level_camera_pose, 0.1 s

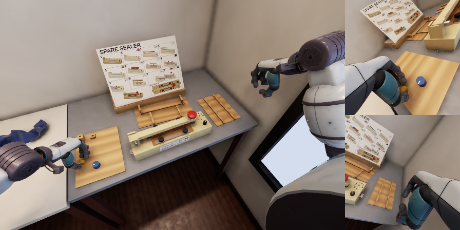R 351 418 505, 1 100 1, -17 -1 99, 10, tips 24 37 133, 26 80 136, 9 55 92. L -392 638 307, 1 100 -1, -11 -1 -99, 27, tips 21 -34 153, 33 -82 155, 9 -82 155. Base. Head -24 48. Camera 1497, 0 75 66, 100 0 0
R588605376501600501483499599010t500500500i500500500m500500500 L402659327501600499489499401027t500500500i500500500m500500500 B500500500 E500500

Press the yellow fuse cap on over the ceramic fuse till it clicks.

L402661327501600499489499401028
